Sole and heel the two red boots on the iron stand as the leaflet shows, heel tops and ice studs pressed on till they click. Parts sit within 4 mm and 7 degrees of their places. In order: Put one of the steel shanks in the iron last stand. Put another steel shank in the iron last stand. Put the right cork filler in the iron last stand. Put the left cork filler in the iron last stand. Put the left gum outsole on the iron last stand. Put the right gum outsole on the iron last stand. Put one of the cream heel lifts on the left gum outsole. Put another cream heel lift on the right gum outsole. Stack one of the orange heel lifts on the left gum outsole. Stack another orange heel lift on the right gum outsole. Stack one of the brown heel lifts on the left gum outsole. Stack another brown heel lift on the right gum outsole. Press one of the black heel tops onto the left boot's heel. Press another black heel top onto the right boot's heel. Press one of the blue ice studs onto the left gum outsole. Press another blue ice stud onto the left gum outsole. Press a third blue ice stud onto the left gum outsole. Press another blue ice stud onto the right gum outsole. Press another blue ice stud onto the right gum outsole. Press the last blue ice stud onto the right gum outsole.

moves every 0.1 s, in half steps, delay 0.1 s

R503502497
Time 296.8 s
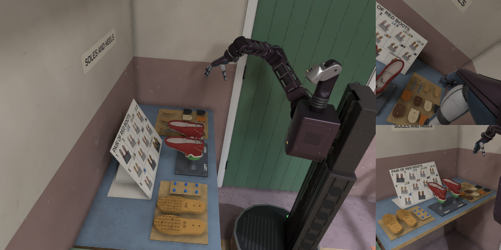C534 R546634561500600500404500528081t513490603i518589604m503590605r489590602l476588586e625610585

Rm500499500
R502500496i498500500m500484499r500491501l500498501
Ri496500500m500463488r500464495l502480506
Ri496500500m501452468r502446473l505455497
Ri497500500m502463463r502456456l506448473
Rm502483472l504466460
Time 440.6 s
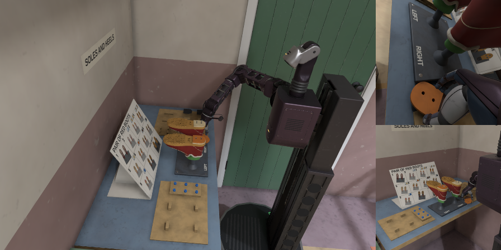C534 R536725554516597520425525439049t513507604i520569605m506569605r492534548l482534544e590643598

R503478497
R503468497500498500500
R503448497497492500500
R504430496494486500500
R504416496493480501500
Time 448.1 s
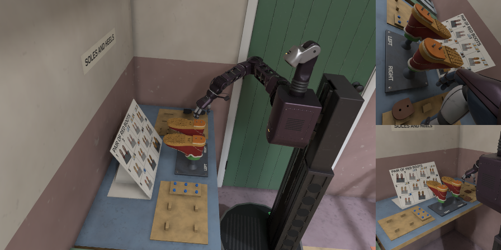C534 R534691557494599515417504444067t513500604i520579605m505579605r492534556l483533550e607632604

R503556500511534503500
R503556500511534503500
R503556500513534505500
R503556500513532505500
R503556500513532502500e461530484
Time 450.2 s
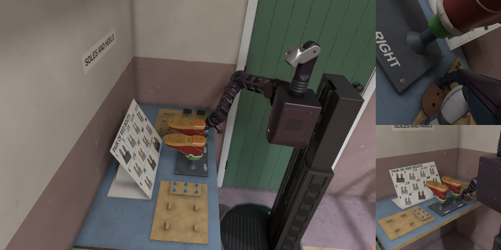C534 R534726557502594534400505493067t513500604i520579605m505579605r492534556l483533550e588651595

Rt500505500i500495500m500495500
hold
Rt500505500i500495500m500495500
Rt500505500i500495500m500495500
Rt500505500i500495500m500495500
Rt499500500i499500500m500495500
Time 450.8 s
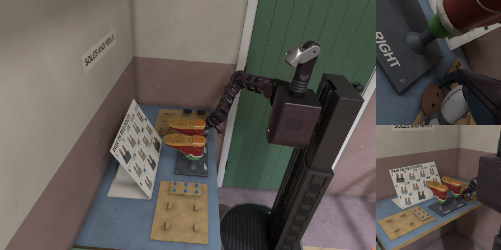C534 R534726557502594534400505493056t513504604i520573605m505573605r492534556l483533550e588651595

Rt500506500i499498500m500498500
R503502497t500513500i499495500m500497500r500500498l500500498
Rt501519499i500492500m500495499
Rt501517499m500493499r500500497
Ri500491500m500492499l500500498
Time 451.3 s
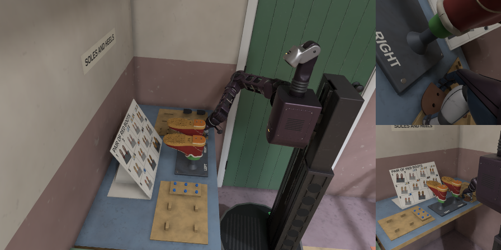C534 R534726557502594534400505493054t513506605i520572605m505573605r492534554l482533549e588651595

Rr500500498
Rr500500498l501500498
R501500499
R501490499r500500498l500500498
R503478497
R502464496r500500498l500500498
R502450496499500499500e509468510
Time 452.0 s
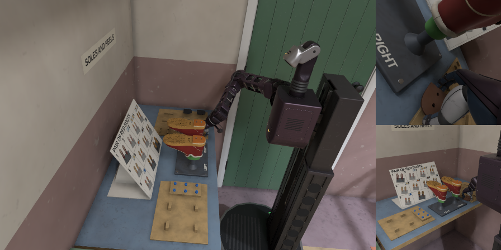C534 R534724558502594534400505493054t513506605i520572605m505572605r492533550l482533545e588650596

R500428497494502500500e519458515
R500412494492504500500r500501499l500501499e526450519
R502406490490504501500e525452515
R499404484490504501500
R498402480487506501500
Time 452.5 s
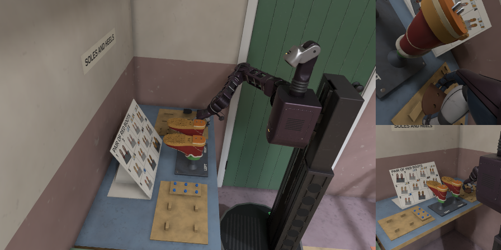C534 R534704557503596528400504494053t513506605i520572606m505572605r492534549l482534544e592639599

R498404477487506501500t502516499r499501499l500501499e514452503
R496408466489504500500e499442496
R495416450490504501500e485428484
R492434432489506502500e469420469
R491456416487506501500i499492500r500501499e457426456
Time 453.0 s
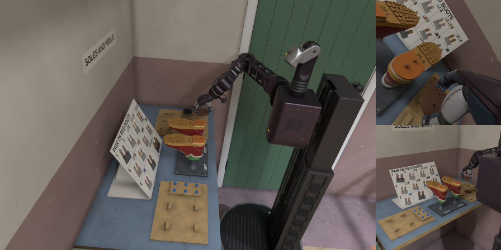C534 R533678549502599517400503498053t514506605i520572606m505572605r491535548l482535543e591623597

R488478405487504501500e446438444
R489494402489504502500e442456440
R489506402489504502500e440484444
R490512401487504501500e442488437
R491514405489504502500e449486436
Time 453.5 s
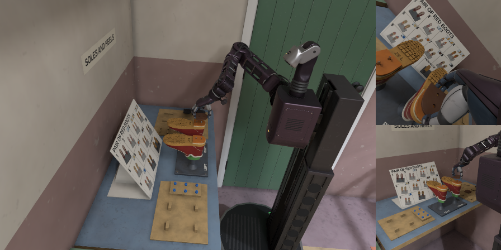C534 R529672524501600506400501503053t514506605i520572606m505572605r491536547l482535542e575608580

R492512415489504502500e459496443
R494512435489504502500
R496508455491504502500t500516498i499492499
R500504476
hold
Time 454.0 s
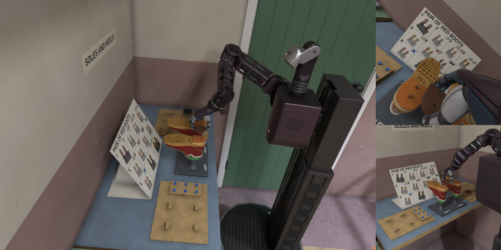C534 R527675505500600496400500506053t514506605i520572606m505572605r491536547l482535542e563606565

hold
hold
R501500483
R500500467e494488479
R499502455501502501500e490476460
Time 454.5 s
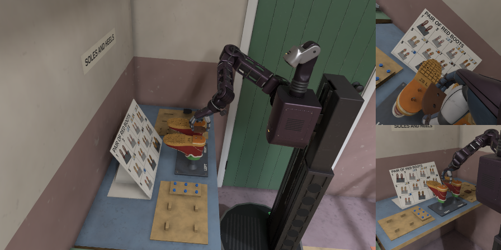C534 R527675503500600495400500507053t513506604i520572605m505572605r491536547l482535542e562607563

R499506455503502503500e489486458
R500516470
R500520489
R501518499t499516499
R503514497
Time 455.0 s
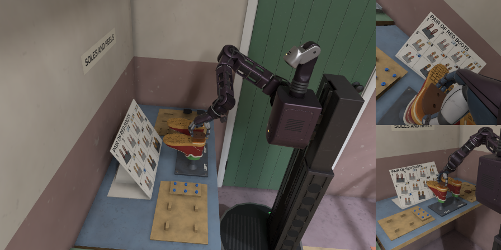C534 R526678494499600496400499508053t513506604i520572605m505572605r491536547l482535542e558604553

R503510497
R503510497
R503514497
R501516499
R501512499
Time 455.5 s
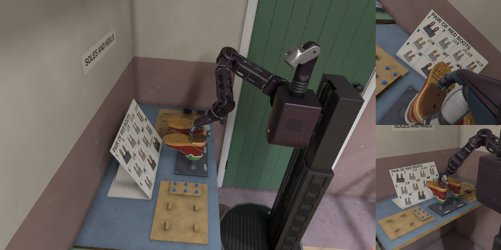C534 R526681494499600496400499508053t512506604i520571605m505572605r491536547l482535542e557607552

hold
hold
Rt501508500i500496500m500496500
Rt500499500i500499500m500499500
Rt500498500i500502500m500502500
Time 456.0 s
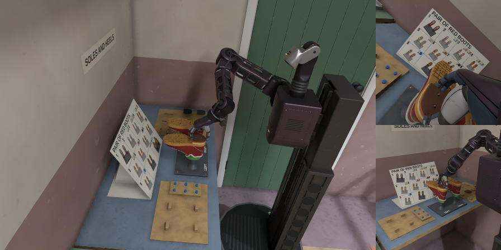C534 R526682494498600496400499508054t513505604i520572605m505572605r491536547l482535542e557608552

Rt499496500i500504500m500504500
Rt500495500i500507500m500507500r500500501l500500501
Rr500497503l500498504
R502500496t500498500i500503500m500502500r500498505l500499503
Rr500499503l501498505
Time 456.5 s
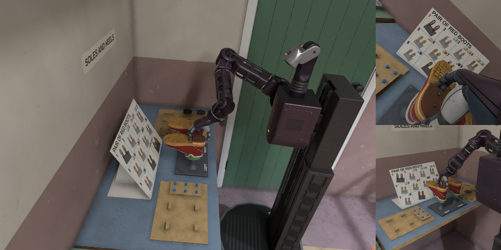C534 R526682494499600496400499508067t512500604i520579605m505579605r492534549l482534545e557608552

R502490496t500501500r500500502
R502472496r500501503l501499503
R499460514
R495460548r500501503l500500501e540474561
R493468578t500499500m500501500r500500502l500500501
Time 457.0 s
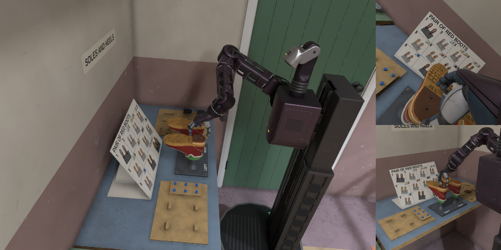C534 R526677495499600497400499508066t512500604i520579605m505578605r492534553l482533549e559604554

R490480593
R489488597503500500500
R489492600e566514589
R490498599501498499500e567518579
R490508599e566526575
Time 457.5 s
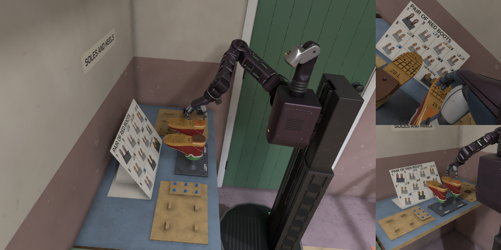C534 R522671523499600497400499508067t512499604i520579605m505579605r492534555l482533550e574603576

R489518597e559546570
R490528596503500500500e555562566
R490536593
R491542590503500500500e546560544
R491550587e542558537
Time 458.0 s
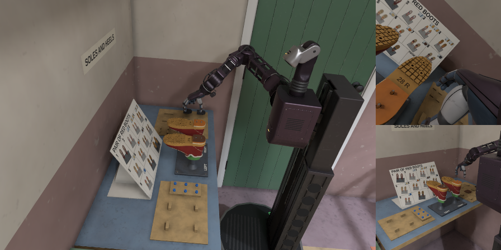C534 R519678550499600498400499506067t512499604i520579605m505579605r492534555l482533550e589614593

R491558585e537548528
R492562580e526548519
R493562578503498500500e519548515
R494564576
R494568573
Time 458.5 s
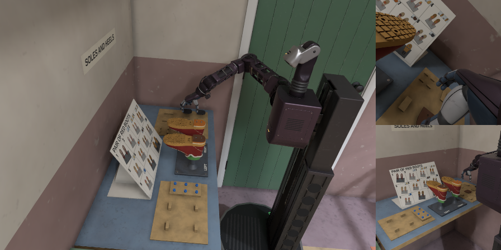C534 R516694574500600499400500505067t512499604i520579605m505579605r492534555l482533550e597627600

R495574562e496538501
R497578547503500500500e487540498
R500572527
R502556509
R502534496500500500500
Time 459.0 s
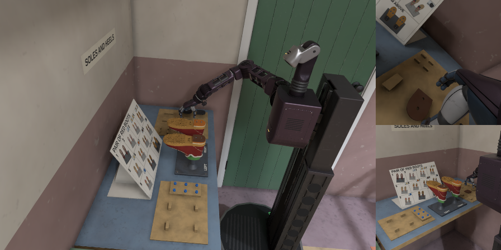C534 R515713588500600500400500505067t512499604i520579605m505579605r492534555l482533550e597637601

R502516493
hold
hold
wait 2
R506500495
R505500493
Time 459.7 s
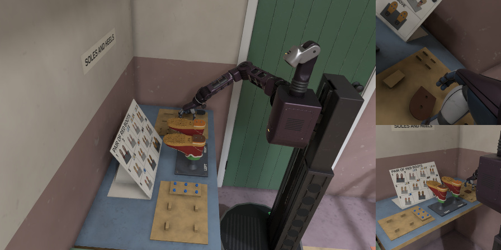C534 R514716588500600500400500505067t512499604i520579605m505579605r492534555l482533550e596639600

hold
hold
hold
R505518490
R505532485
R503536486
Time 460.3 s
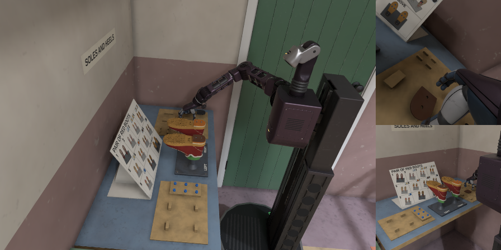C534 R515717587500600500400500505067t512499604i520579605m505579605r492534555l482533550e595640600

R503534492
R503526494
R504516496
hold
hold
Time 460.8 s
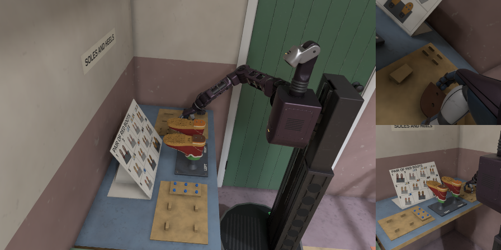C534 R515725586500600500400500505067t512499604i520579605m505579605r492534555l482533550e593644599

hold
Rt500506500i500494500m500495500
R503502494
Rt500506500i500494500m500495500
Rt500506500i500494500m500495500
Rt500501500i500499500m500495500
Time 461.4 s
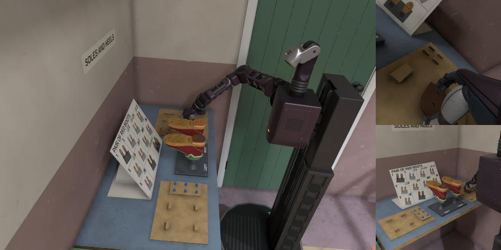C534 R514725586500600500400500505056t512504604i520573605m505574605r492534555l482533550e593644599

Rm500495500
Rt500507500i500497500m500499500
Rt501514500i499494500m500497499r500500498l500501498
Rt501519499i499492500m500495499l501500498
Rt501517499m500493499r500500498
Ri500490500m500492499r500500498l501500498
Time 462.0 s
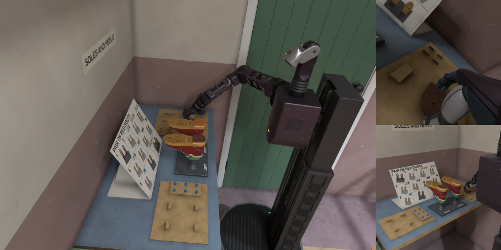C534 R514725586500600500400500505054t513506604i520572605m505573605r492534554l482533548e593644599

Rr500500498
Rr500500498l500500498
hold
Rr500500498l500500498
R506494495
R506484495
R505468493r500501498l500501499
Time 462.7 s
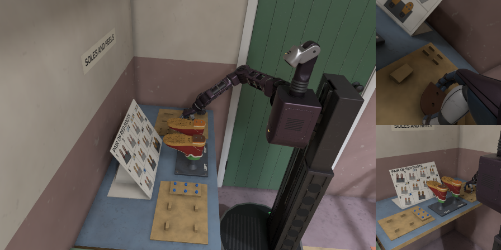C534 R515724586500600500400500505054t513506604i520572605m505573605r492534550l482533545e593644599

R503454489
R510442475
R515432457e511470506
R518426443r500501499l500501499
R520426436
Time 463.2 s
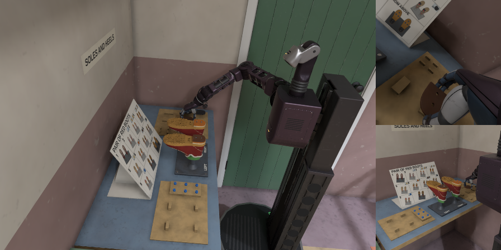C534 R516711581500600500400500505054t513506604i520572605m505572605r492535548l482534544e597638601

R521428437
R520428436
R521430434e492470494
R520430433e486468491
R521432429e486468491
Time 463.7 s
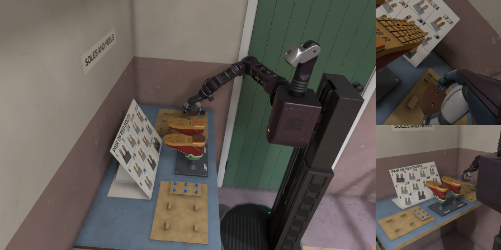C534 R521690565500600500400500505054t513506604i520572605m505572605r492536547l482535543e599630601

R523438425
R523452422
R523470422
R521486432
R516494447
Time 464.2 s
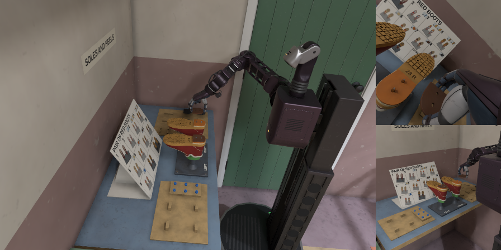C534 R527676545500600500400500505054t513506604i520572605m505572605r492536547l482535543e591622597

R510500466500502500500
R505502485
hold
hold
hold
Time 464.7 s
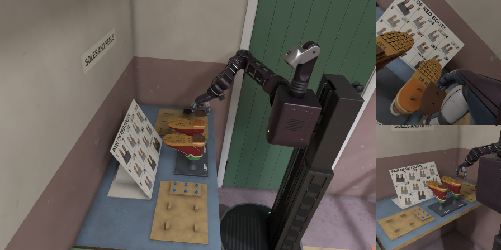C534 R529675538500600500400500506054t513506604i520572605m505572605r492536547l482535543e586620594

R501500483
R500500467
R499504457e474490481
R498510456e473486479
R500516470e482490484
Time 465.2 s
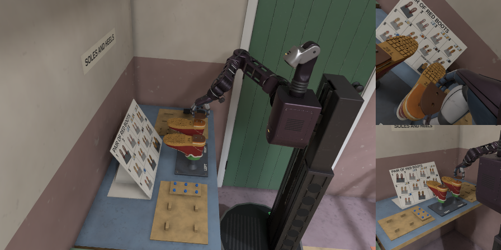C534 R528675532500600500400500506054t513506604i520572605m505572605r492536547l482535543e582619590

R502522487e496498496
R504518496e504506504
R503512497e507512510
R503510497
R502510496
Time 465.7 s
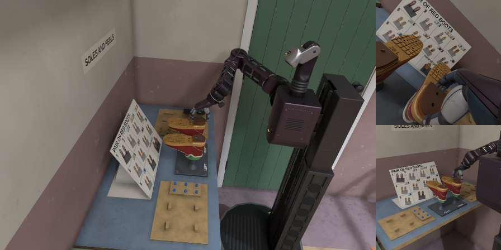C534 R528679529500600500400500506054t513506604i520572605m505572605r492536547l482535543e578618587

R503514497
R503516497
hold
R502504496
hold
hold
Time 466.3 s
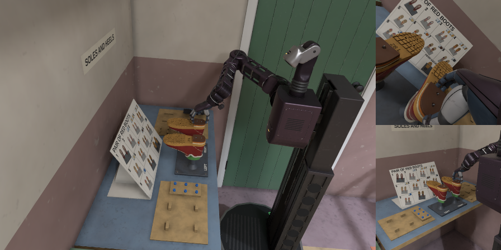C534 R528682529500600500400500506054t512506604i520572605m505572605r492536547l482535543e577620587

Rt501508500i499495500m500496500
Rt501500500i500500501m500499500
Rt500498500i500502500m500502500
Rt500496500i500504500m500504500
Rt500495500i500505499m500506500r500500501l500500501
Ri500505500r500499504l500499503
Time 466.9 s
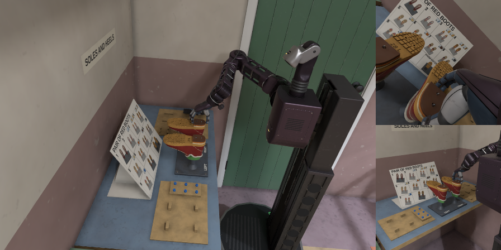C534 R528682529500600500400500506060t513503604i520575606m505575605r492536547l482535543e577620587

Rt500498500i500502500m500502500r500499503
Rr500497504l501498504
R503490497r500498503l500500503
R503470497
R504462516r500500502l500500501
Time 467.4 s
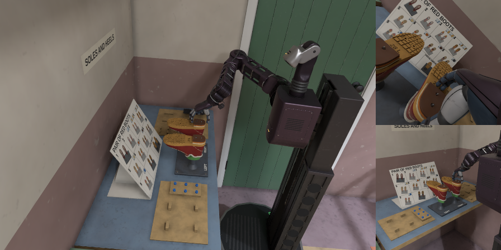C534 R528680530500600500400500506066t513500604i520578606m505579605r492533553l482533548e577619587

R506470548r500501502l501499502
R510490575
R513516591l500500501e587528553
R512534595
R513542594
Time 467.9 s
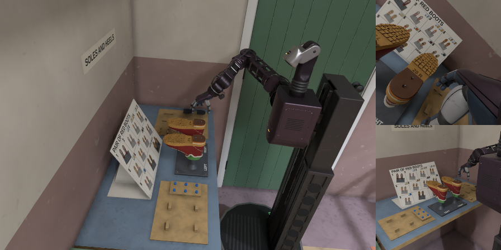C534 R530678547500600500400500506066t513500604i520578606m505579605r492534555l482533550e592620597

R513544594
R513546594
R512546592
R513548591
R513548591
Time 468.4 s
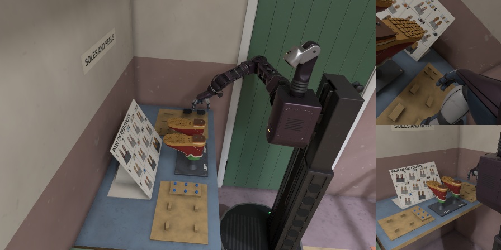C534 R533690574500600500400500506066t513500604i520578606m505579605r492534555l482533550e613631605

R513546591
R513548591
R513548591
R512546590
R512546590
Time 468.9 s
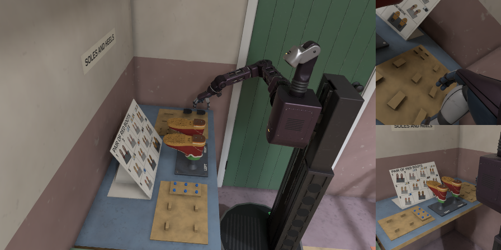C534 R536703600500600500400500506066t513500604i520578606m505579605r492534555l482533550e623636606

R512546587
R512542578
R511534566
R509524549
R505514526
